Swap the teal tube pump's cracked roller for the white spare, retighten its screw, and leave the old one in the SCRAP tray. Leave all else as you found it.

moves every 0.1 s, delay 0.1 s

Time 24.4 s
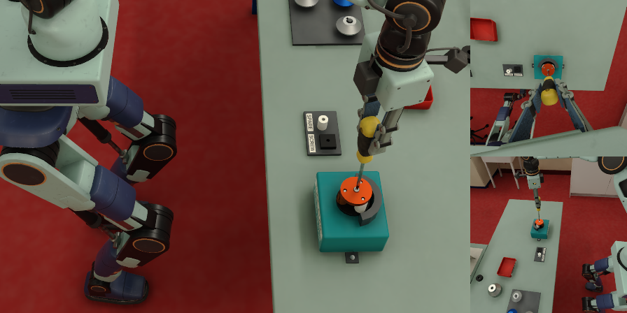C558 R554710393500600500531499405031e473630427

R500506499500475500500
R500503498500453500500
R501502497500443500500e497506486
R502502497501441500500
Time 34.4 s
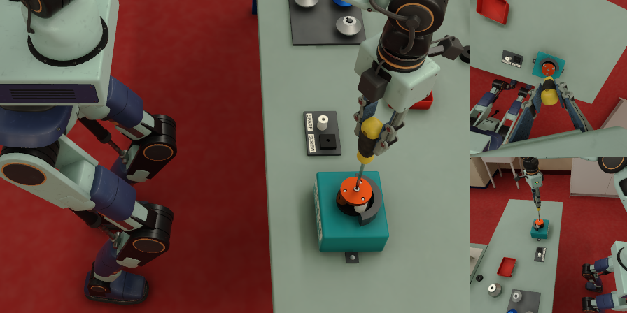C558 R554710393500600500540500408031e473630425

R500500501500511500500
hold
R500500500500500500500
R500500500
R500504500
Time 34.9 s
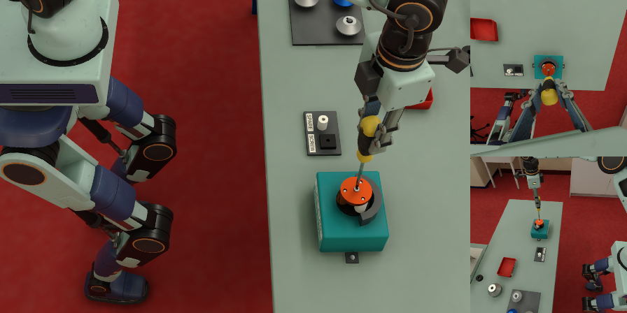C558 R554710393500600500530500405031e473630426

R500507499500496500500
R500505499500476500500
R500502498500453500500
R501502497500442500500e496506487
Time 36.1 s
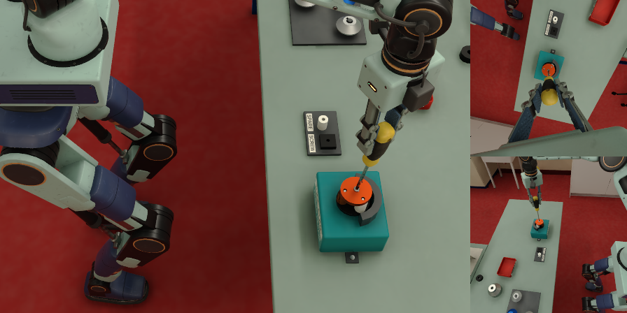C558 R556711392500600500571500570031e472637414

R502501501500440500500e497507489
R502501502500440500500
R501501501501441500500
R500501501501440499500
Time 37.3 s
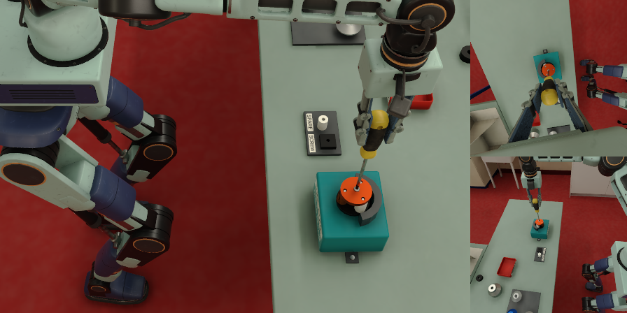C558 R555711395499600500402499480031e468645403

R501494500500492499500
R502494500499523499500e501497502
R502497500499547500500
R502500500500558500500
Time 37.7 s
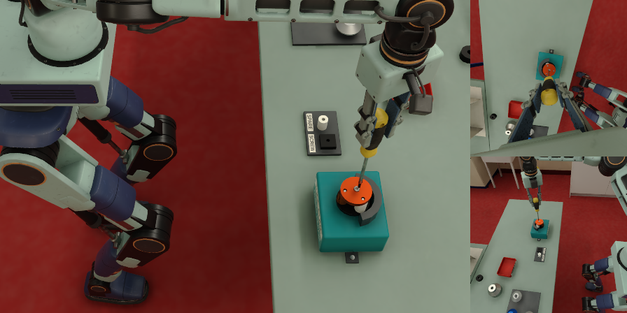C558 R555709394500600500403500474031e468644404

R503500499500560500500
R502500498499559500500e504495508
R502499498499559500500
R501500498499558500500
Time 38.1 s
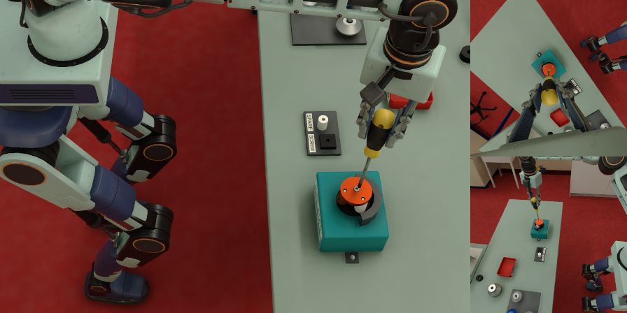C558 R556710394500600500413500550031e469642407

R501499498500559499500
R500500497500559499500e501494507
R499500497499558500500
R499500498499558500500
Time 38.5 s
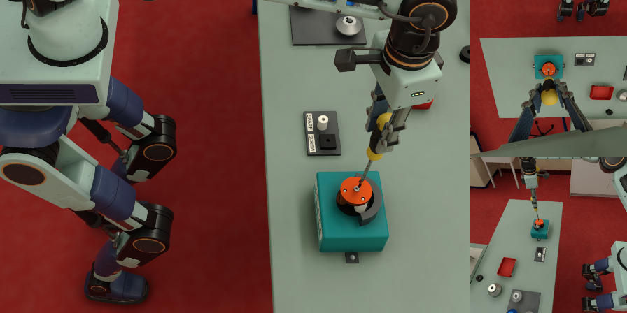C558 R557710393500600500495500600031e471638412

R498499498500559500500e501494508
R497499498500559500500
R498500498500559500500
R498500500499559500500e501494508
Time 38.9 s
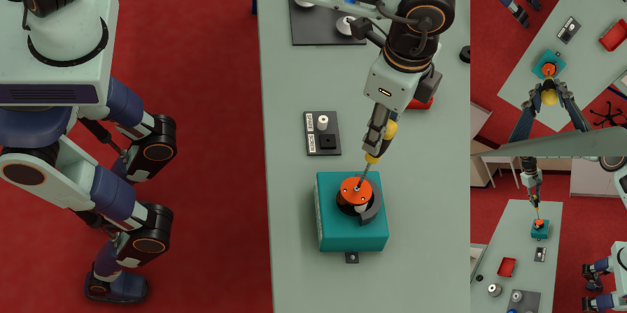C558 R556709392500600500567500574031e471636415

R497500500499560500500
R497500500499558500500
R497499500499558500500
R497500502499559500500
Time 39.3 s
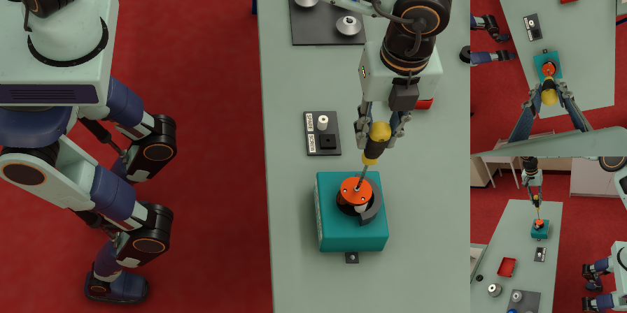C558 R555710392500600500600500494031e472633419

R498500502499559500500e501495509
R499499502499559500500
R499500502500555500500
R499499502500534499500
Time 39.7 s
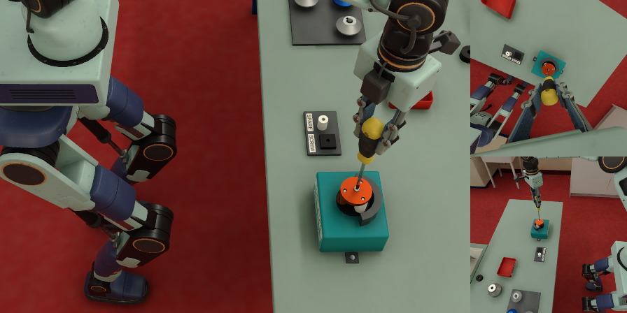C558 R554710393500600500549500413031e473630425

R499499500499512500500
hold
hold
R501505501
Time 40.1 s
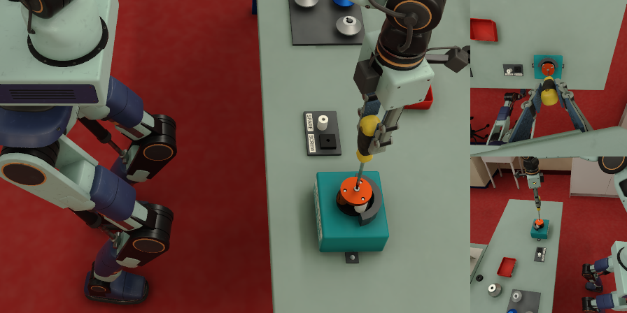C558 R554709393500600499530499405031e473630426

R501508501501496500500
R501506499501475500500
R500503498501453500500e496504488
R501503497500442500500
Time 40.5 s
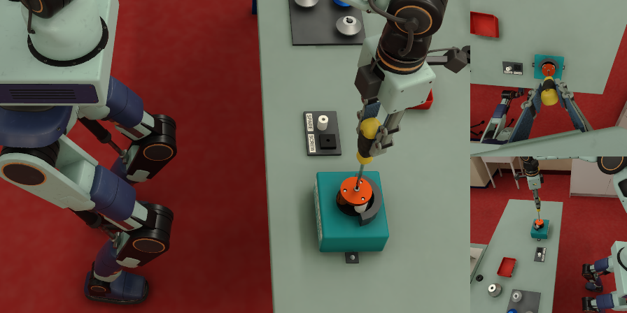C558 R554711393500600500553500415031e473631423

R502503497501441500500
R502503497501440500500
R502502498501441500500e496507487
R503502499500440500500
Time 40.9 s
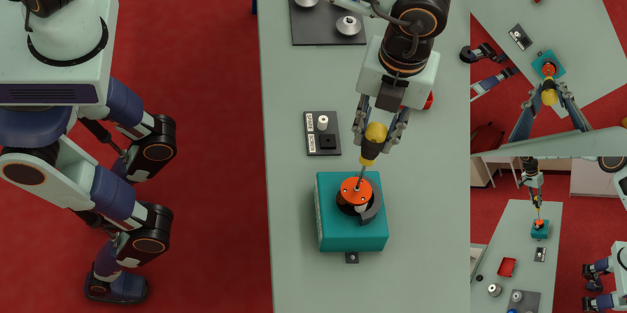C558 R555711392500600500599500488031e472634419

R503502499501440500500
R503502500501440500500
R503502500501441499500e497507488
R503502501501440499500
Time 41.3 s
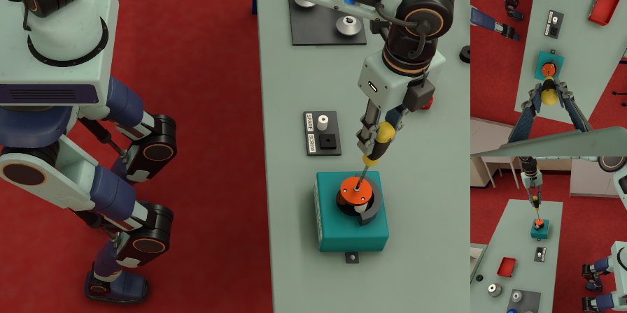C558 R556711392499600500572501570031e472637414

R502502501501440499500
R502502502501439499500e497507489
R501502502500440500500
R501502502501440500500
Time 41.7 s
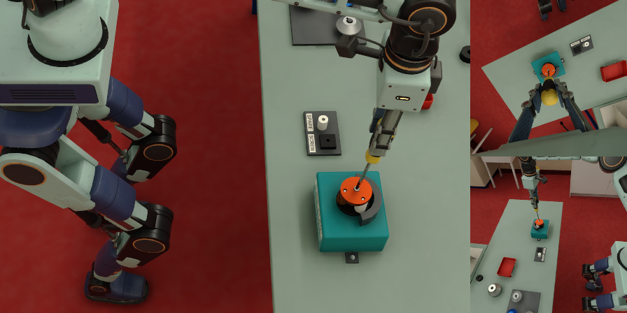C558 R557711393500600500490500599031e471640411

R500502501501441500500e496507488
R499502501501439499500
R499502501501440499500
R499502501501440499500e495508489
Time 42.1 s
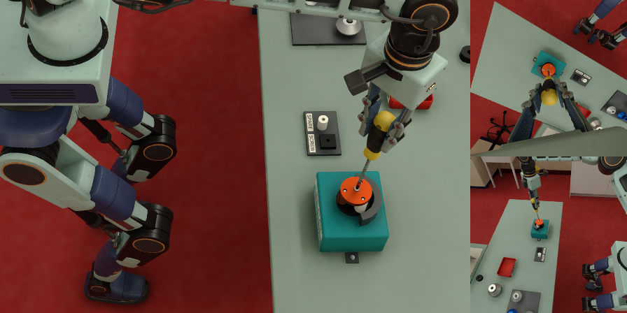C558 R556711394499600500423499564031e470642407

R499502500500440499500
R498502500501440499500
R499501499501445499500e495509489
R500498499500466499500
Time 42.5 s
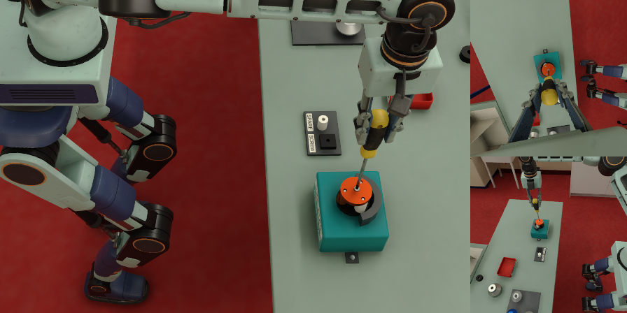C558 R555711395499600500405499470031e468646403

R501495499500491499500
R502494500500522499500
R502497500500546499500
R502499499499557499500e502493506
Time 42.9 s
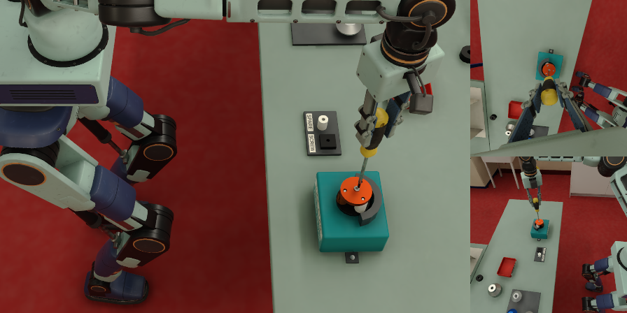C558 R555710395500600500406500465031e468645403

R502499499499559500500
R502500499500559500500
R502500498499559500500
R501500497499558500500
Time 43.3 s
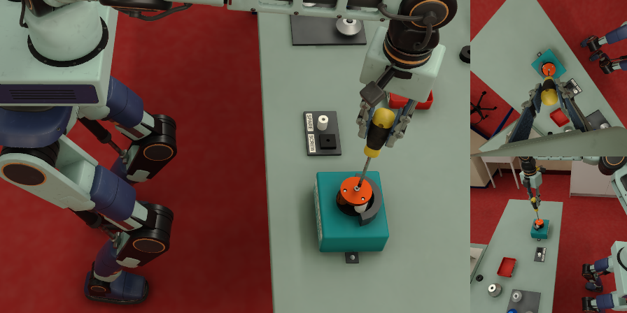C558 R557710394500600500413500550031e469642407

R501499497500558500500e503495507
R500499497500559500500
R499500498499559500500
R499500498499558500500e501494508
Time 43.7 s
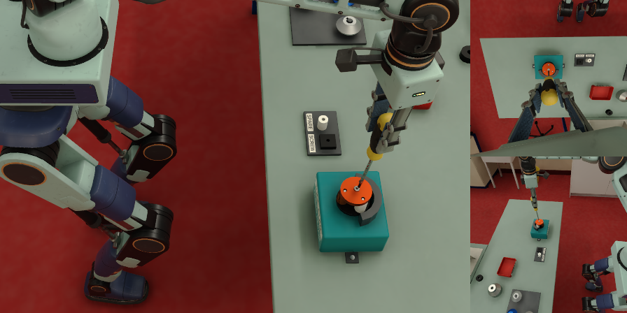C558 R557710393500600500496500600031e471638412

R498500498499559500500
R498500497499560500500
R498499499499559499500e500494508
R498500500499558499500
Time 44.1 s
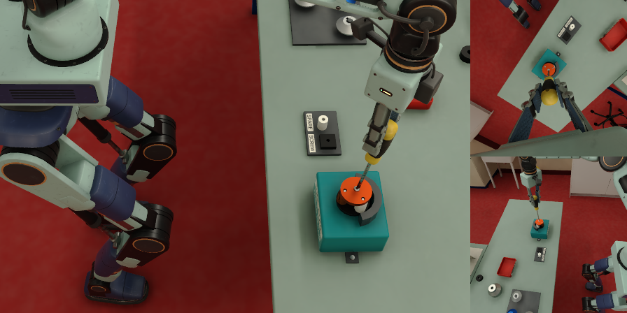C558 R556710392500600500575500566031e471636416

R496500499500559500500
R497499500500560500500
R497499500499559500500
R498500502499558500500e501494509
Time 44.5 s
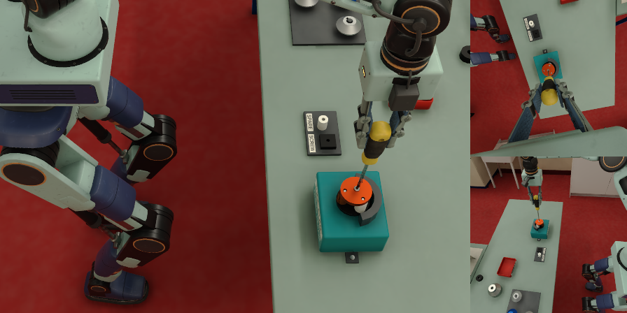C558 R555709392500600500599500483031e472633421

R498500502499560500500
R498500502499559500500
R499499503500555500500
R499499502500534500500
